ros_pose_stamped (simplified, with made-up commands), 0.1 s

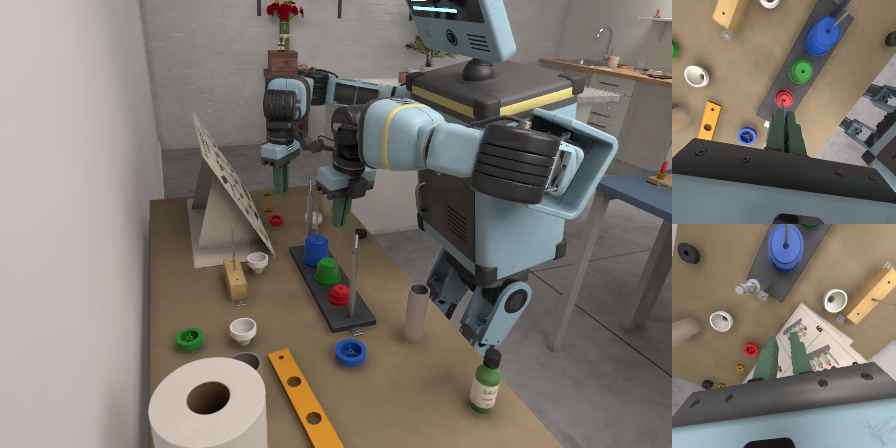R 465 -147 1073, 0 0 -100, 68 73 0, 18. L 407 123 1103, 6 -15 -99, -95 -32 0, 3. Base. Camera 706 910 1513, -31 -84 -45, -94 33 4
right_pose: {position: {x: 0.4654, y: -0.1475, z: 1.0733}, orientation: {x: 0.367, y: 0.930, z: -0.002, w: 0.000}}
right_gripper: {position: 0.0177}
left_pose: {position: {x: 0.4071, y: 0.1228, z: 1.1033}, orientation: {x: 0.808, y: -0.583, z: 0.068, w: 0.046}}
left_gripper: {position: 0.0027}
base: {forward: 0.0000, left: 0.0000, turn_left: 0.000}

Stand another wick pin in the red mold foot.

right_pose: {position: {x: 0.4657, y: -0.1477, z: 1.0731}, orientation: {x: 0.366, y: 0.930, z: -0.002, w: 0.000}}
left_pose: {position: {x: 0.3965, y: 0.1276, z: 1.1033}, orientation: {x: 0.808, y: -0.584, z: 0.066, w: 0.048}}
left_gripper: {position: 0.0003}
base: {forward: 0.0001, left: 0.0000, turn_left: 0.000}
